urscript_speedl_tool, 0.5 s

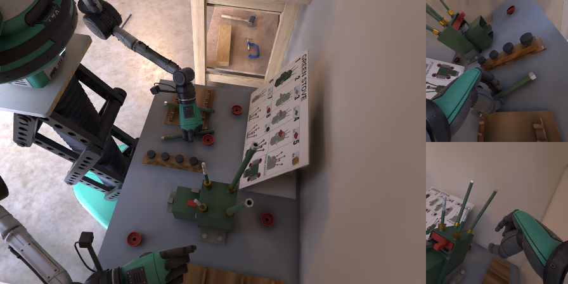R -53 653 89, 66 64 39, 69 -72 3, 20, tips 15 23 124, 15 71 125, 7 43 74, -10 40 66, -21 39 60. L -79 867 524, -1 100 1, -19 -1 98, 19, tips 15 -30 124, 23 -64 126, 6 -64 125, -9 -41 64, -22 -40 58. Base. Camera 883, 2 87 49, 100 -2 0

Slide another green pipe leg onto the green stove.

speedl(in_tool([0.000, 0.000, 0.000, 0.00, 0.00, 0.00]), a=5) # right
rq_move(202) # right
set_thumb([0.000, 0.000, 0.000]) # right
set_index([0.000, 0.000, 0.000]) # right
set_middle([0.000, 0.000, 0.000]) # right
set_ring([0.000, 0.000, 0.000]) # right
set_little([0.000, 0.000, 0.000]) # right
speedl(in_tool([0.000, 0.000, 0.003, 0.00, 0.00, 0.00]), a=5) # left
rq_move(214) # left
set_thumb([0.000, -0.006, 0.000]) # left
set_index([0.001, 0.008, 0.000]) # left
set_middle([0.000, 0.006, 0.000]) # left
set_ring([-0.002, 0.001, 0.003]) # left
set_little([0.000, 0.002, 0.001]) # left
set_base([0.000, 0.000, 0.000])
